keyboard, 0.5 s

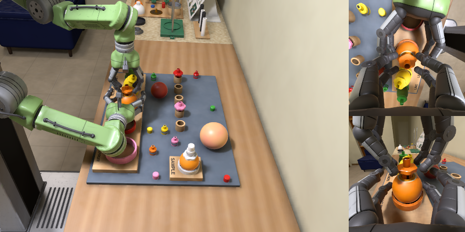R -130 657 856, 7 10 99, 100 -1 -7, 98, tips 18 -57 147, 18 57 146, -18 41 149, -18 -41 149. L -129 618 860, 0 100 -1, -99 0 -11, 36, tips 18 26 147, 18 -26 147, -18 -26 147, -18 26 147. Base. Camera 1604, 4 65 76, 100 -6 0

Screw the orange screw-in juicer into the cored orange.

R> x1 L> r1 s1 x21 thumb 0 -8 0 index 0 10 -1 middle 0 10 -2 ring 0 -10 -2
